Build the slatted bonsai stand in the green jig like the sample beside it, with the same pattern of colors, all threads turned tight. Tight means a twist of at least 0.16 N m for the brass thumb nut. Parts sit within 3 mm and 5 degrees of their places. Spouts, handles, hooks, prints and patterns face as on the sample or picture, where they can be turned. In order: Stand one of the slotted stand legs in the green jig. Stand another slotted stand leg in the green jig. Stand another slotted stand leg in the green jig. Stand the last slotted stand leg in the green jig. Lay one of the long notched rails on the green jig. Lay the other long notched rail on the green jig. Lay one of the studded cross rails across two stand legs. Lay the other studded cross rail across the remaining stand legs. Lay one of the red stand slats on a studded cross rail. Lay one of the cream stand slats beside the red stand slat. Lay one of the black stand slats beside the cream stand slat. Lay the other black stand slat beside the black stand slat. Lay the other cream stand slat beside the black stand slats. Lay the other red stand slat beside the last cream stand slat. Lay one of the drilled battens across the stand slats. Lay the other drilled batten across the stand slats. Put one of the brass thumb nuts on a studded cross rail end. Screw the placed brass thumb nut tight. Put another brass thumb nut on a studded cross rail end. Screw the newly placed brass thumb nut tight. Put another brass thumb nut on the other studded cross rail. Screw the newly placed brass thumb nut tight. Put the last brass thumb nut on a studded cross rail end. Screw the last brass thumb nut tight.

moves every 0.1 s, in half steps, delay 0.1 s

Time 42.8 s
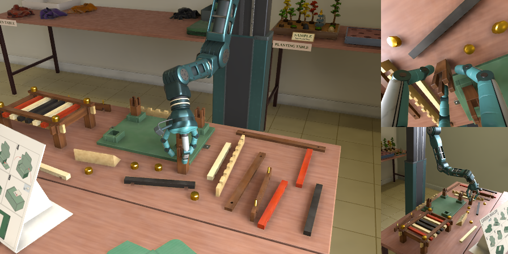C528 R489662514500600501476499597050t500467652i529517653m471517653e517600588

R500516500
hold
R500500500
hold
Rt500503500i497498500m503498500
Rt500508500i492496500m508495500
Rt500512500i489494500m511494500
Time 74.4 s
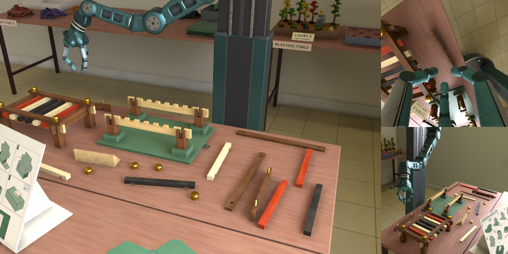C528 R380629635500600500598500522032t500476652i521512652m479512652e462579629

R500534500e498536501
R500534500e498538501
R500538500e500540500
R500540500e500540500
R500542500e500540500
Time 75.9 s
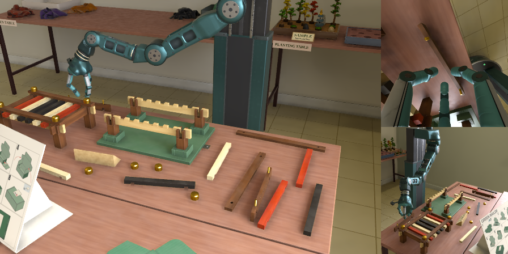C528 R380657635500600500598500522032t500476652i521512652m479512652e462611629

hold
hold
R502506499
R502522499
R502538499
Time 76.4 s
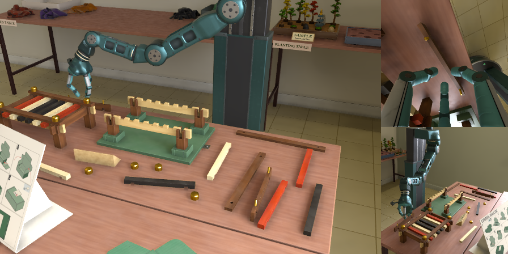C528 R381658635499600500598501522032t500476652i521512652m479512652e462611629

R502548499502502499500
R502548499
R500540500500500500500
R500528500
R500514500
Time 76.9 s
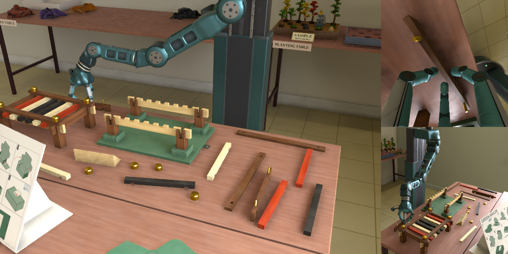C528 R381670635500600500598500521032t500476652i521512652m479512652e463612628

hold
hold
Rt500503500i498499500m502499500
Rt500508500i493496500m507496500
Rt500504500i497498500m503498500
Rt500504498i494496497m506496497
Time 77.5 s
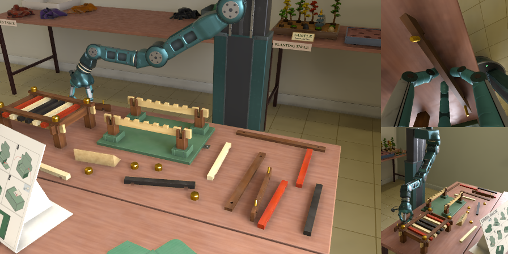C528 R381671635500600500598500521022t500482652i517510653m483510653e463613628

Rt500502500i498499500m502499500
Rt500504501i497498501m503498501
Ri502501501
Rt500502500i499500500m502499500
Rt500503498i494496497m505497497
Rt500507496i488493494m509495494
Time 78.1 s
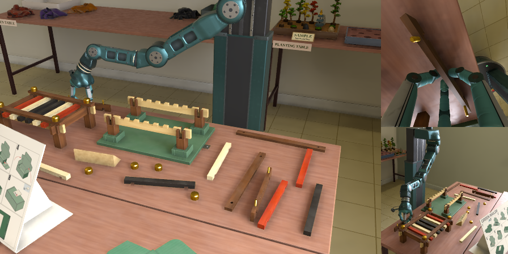C528 R381671635500600500598500521016t500485653i516509653m486508653e463613628

Rt500509495i486492492m512493493
hold
Rm508495495
hold
hold
R500496500t500504498
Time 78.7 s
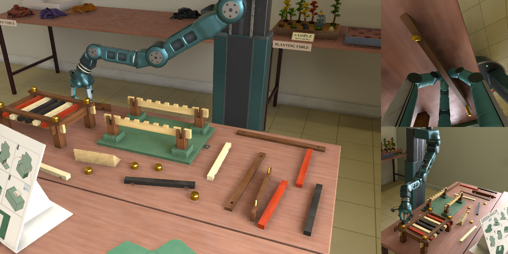C528 R381671635500600500598500521008t500490650i515509652m492505649e463613628

R500486500e500486500
R500472500e500470500
R500460500e500458500
R503452501e500456500
R502442499e500456500
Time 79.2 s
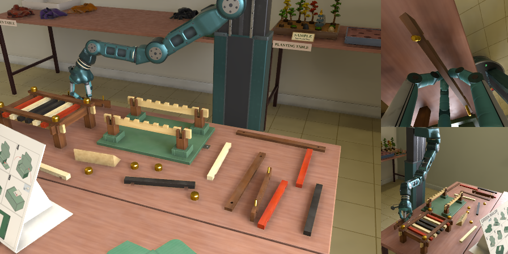C528 R381664635500600500598500521008t500490650i515509652m492505649e463605628

R502448499e500456500
R500454500e498454501
R500454500e498454501
R500456500e498456501
R500458500e500456500
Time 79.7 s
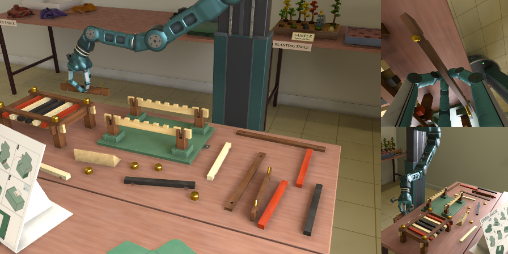C528 R381651635500600500598500521008t500490650i515509652m492505649e463595628

R500458500e500456500
R500456500e500456500
R502456499e500456500
R502460499e500456500
R500472500e498460501
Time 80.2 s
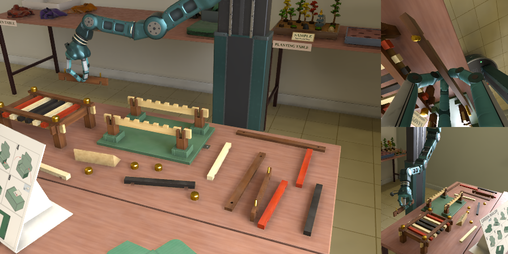C528 R381639635500600500598500521008t500490650i515509652m492505649e463583628

R500488500e498476501
Re500494500
hold
hold
R500496500
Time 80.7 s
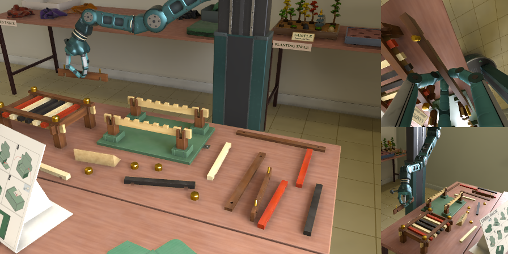C528 R381636635500600500598500521008t500490650i515509652m492505649e463578628

hold
R511498490500492500500
R523498475500480500500
R541500459502466499500
R556500446502456499500
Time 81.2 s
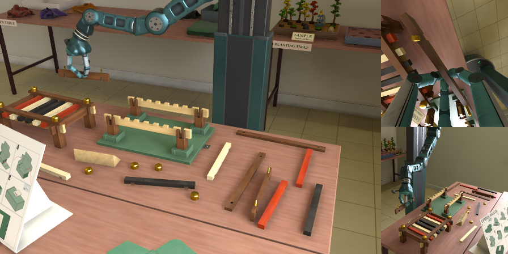C528 R383636633500600500596500528008t500490650i515509652m492505649e466581627

R565500436502448499500
R566498434502446499500
R566500434502446499500
R564500434502446499500
R565500436501446497500
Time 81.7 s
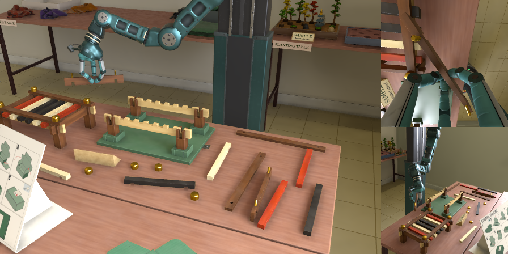C528 R400636616498600503573499568008t500490650i515509652m492505649e477594622

R566500434501446497500
R568500433502444499500
R566500434502444499500
R564502434502446499500
R563504437500448500500
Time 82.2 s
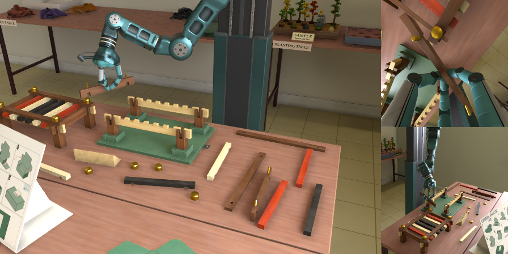C528 R418636599496600504530497595008t500490650i515509652m492505649e487602615

R557508443500454500500
R549512452500460500500
R537516465500470500500
R522520478500482500500
R511518488500492500500
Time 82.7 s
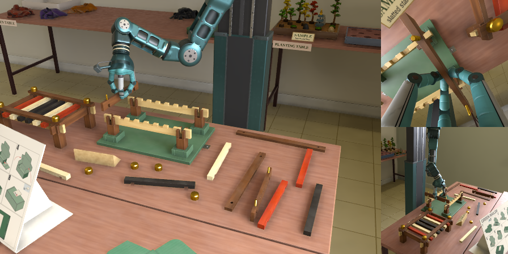C528 R432639585493600503490496599008t500490650i515509652m492505649e494606610

hold
R500500500499500498500
hold
hold
R502502499501500502500
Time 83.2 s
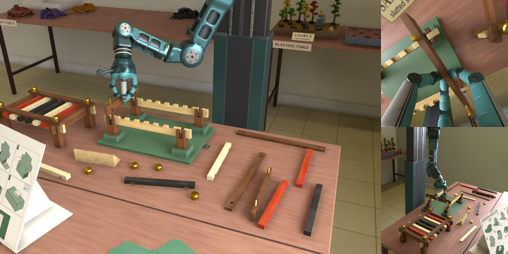C528 R434641583494600503486496599008t500490650i515509652m492505649e495606610

R502506499
R502508499501502504500
R502510499
R504508499501502502500
R502506499
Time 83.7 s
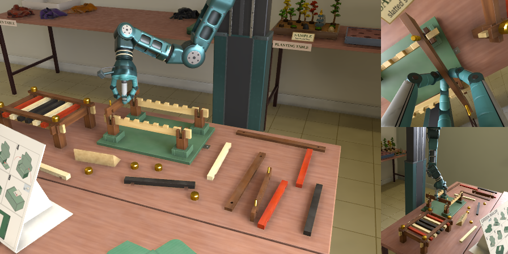C528 R434643583492600504487495599008t500490650i515509652m492505649e497607610

R500506500
R501508502
R501508502
R500508500
R500510500
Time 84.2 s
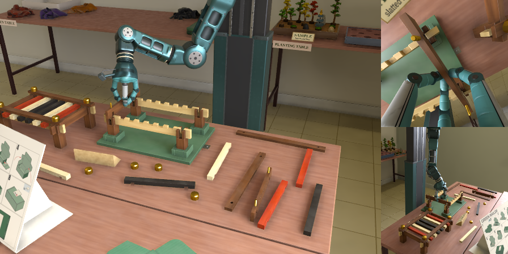C528 R434645583492600504488495599008t500490650i515509652m492505649e498608610

R500510500
R500510500
R500508500
R502508499
R502510499
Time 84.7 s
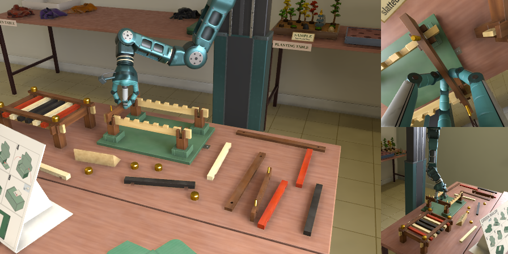C528 R434648583492600504488495599008t500490650i515509652m492505649e499608610

R500510500
R500510500
R500510500
R500510500
R500508500
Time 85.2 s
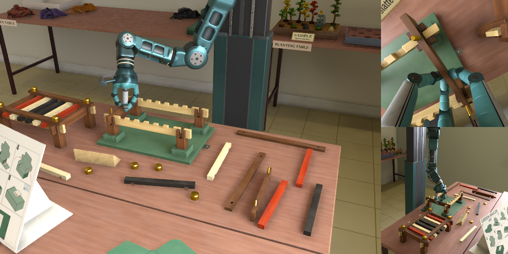C528 R434651583492600504488495599008t500490650i515509652m492505649e500608611

R502508499
R502506499
hold
R500500500
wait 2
Rt500501499i488493494m504498498
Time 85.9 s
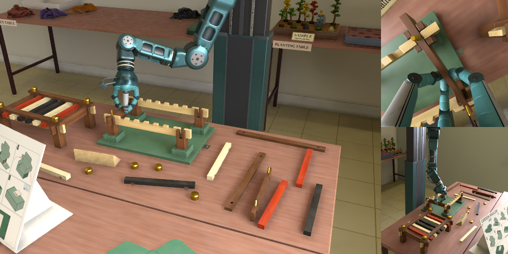C528 R434652583492600504488495599008t500490650i515509652m492505649e500608611

R498498501t500495501i495497497m497502501
Rt500490503i502501500m491505503
Rt500489503i503502500m490506503
Rt500491502i504502500m490506503
Rt500496500i502501500m495503501
Rt500499500m498501500
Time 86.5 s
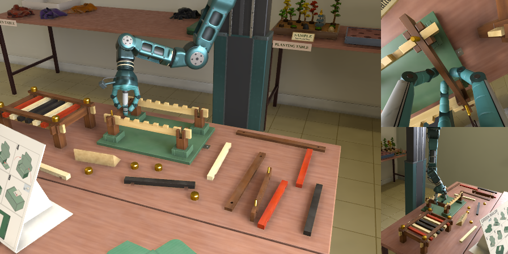C528 R434652583492600504488495599028t500478652i519511652m481511653e500608611

R500480500t500498500i502501500m499501500
R502452499501498502500
R515438489499480509500
R537440471494456521500
R549456463491442537500
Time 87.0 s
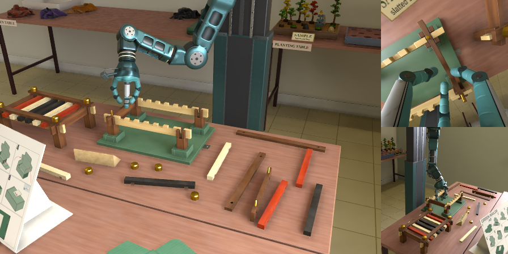C528 R437640580483599500472496596031t500476652i520512652m480512652e501609610

R549476463489442548500
R546490466488446553500
R544496468489450556500
R547498463494446552500
R551500458503440546500
